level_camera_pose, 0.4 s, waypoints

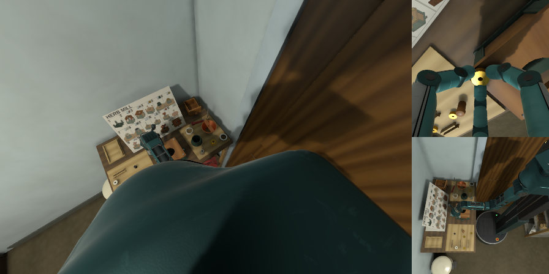R -312 794 320, -1 100 2, 79 2 -61, 18, tips 0 -17 151, 15 9 151, -15 9 151. Base. Camera 1702, 0 89 45, 100 0 0
R422698330499600502579502439018t500500500i500500500m500500500 B500500500

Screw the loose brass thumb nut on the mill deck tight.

R422697330499600502581502442022t500498500i501501500m498500500
